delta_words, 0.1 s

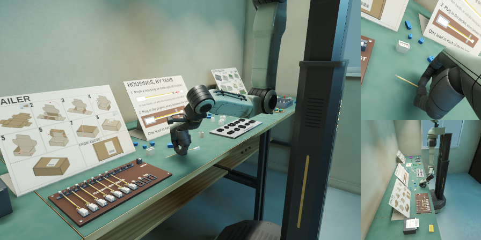R -8 357 819, -1 100 2, -39 -2 92, 0, tips 22 48 128, 25 63 130, 8 53 81, -13 50 73. Base. Camera 1157, 0 26 96, 100 2 0

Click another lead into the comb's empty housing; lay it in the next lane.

R down 18 cw 1t500502499i500497499m500499501r500500500 B500500500
